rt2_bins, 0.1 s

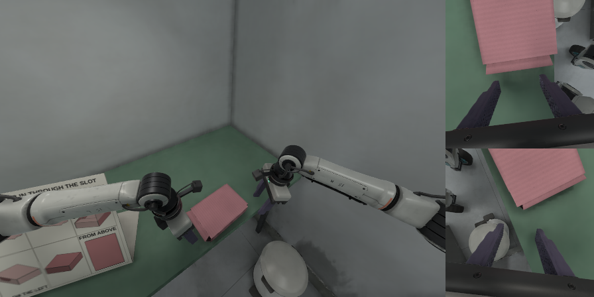R 465 -144 44, 5 19 -98, 99 9 7, 60. L 364 121 52, 8 -10 -99, -77 -64 0, 75. Base. Head 0 40. Camera 154 0 583, 77 0 -64, 0 -100 0

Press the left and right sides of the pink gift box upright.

0 138 137 127 122 128 150 135 128 128 127 129 129 128 135 128 128 128 128 128
